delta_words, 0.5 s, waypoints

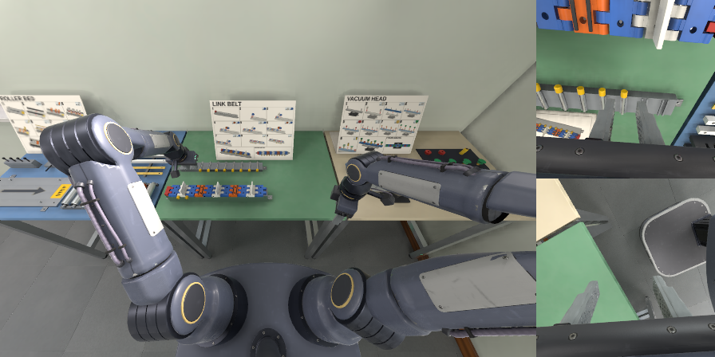R 233 549 274, 0 100 0, -37 0 -93, 67. L -350 631 541, 0 94 33, -100 0 1, 26. Base. Head 0 53. Camera 740, 0 80 60, 100 0 0

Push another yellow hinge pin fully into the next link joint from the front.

R right 0 L right 1 down 56 away 39 tipaway 0 B500500500 E501499
